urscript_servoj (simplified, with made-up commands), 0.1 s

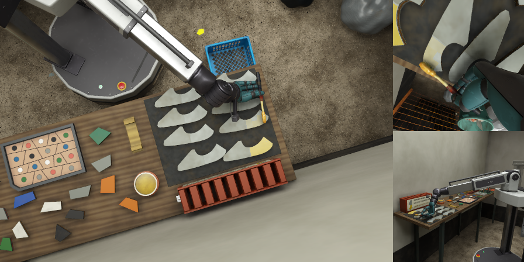R joints 12 74 197 36 -58 120, 813 -36 848, 76 58 -29, -31 -7 -95, 6, tips 15 36 122, 22 58 122, 4 56 123, -13 54 120, -28 55 107. Torso joints 698. Base. Camera 727 -357 2144, -4 8 -100, 90 44 0
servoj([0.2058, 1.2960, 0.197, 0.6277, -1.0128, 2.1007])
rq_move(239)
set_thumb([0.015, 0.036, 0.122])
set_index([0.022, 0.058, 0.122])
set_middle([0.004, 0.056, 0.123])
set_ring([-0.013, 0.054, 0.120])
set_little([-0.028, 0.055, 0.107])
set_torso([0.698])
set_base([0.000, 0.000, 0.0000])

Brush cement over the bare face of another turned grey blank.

servoj([0.1925, 1.2864, 0.169, 0.6318, -0.9969, 2.1059])
rq_move(255)
set_thumb([0.014, 0.053, 0.115])
set_index([0.021, 0.052, 0.120])
set_middle([0.004, 0.052, 0.121])
set_ring([-0.012, 0.049, 0.118])
set_little([-0.027, 0.055, 0.107])
